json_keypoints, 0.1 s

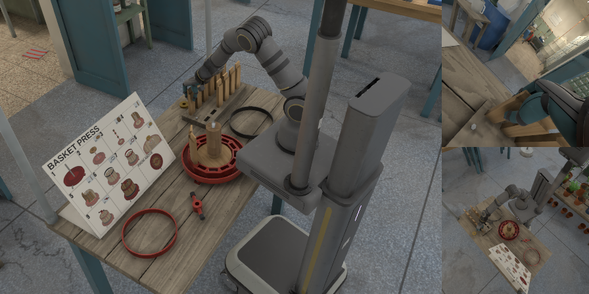R 559 31 106, 0 0 -100, 98 21 0, 11, tips 13 27 105, 18 50 106, 3 52 105. Base. Camera -434 886 1108, 49 -51 -70, -72 -69 0
{"arm": {"points": [558.5, 30.8, 226.3, 543.5, 27.4, 106.2, 573.7, 34.0, 106.3], "thumb": [12.8, 27.4, 105.0], "index": [18.1, 50.2, 106.0], "middle": [3.1, 51.6, 105.1]}, "base": [0.0, 0.0, 0.000]}

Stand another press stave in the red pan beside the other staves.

{"arm": {"points": [558.5, 30.8, 226.2, 548.8, 28.6, 106.2, 568.3, 32.8, 106.2], "thumb": [12.9, 29.4, 104.2], "index": [18.0, 47.4, 105.2], "middle": [3.6, 49.1, 105.1]}, "base": [0.0, -0.1, 0.000]}
